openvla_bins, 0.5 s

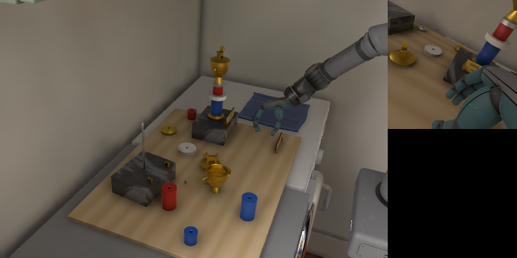R 215 4 1203, -21 96 19, -89 -27 37, 34, tips 13 16 104, 17 63 105, 3 63 105. Base. Camera 702, 4 -86 -52

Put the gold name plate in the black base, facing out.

153 132 147 139 125 119 109 128 128 128 128 128 128 128 128 128 128 128 128
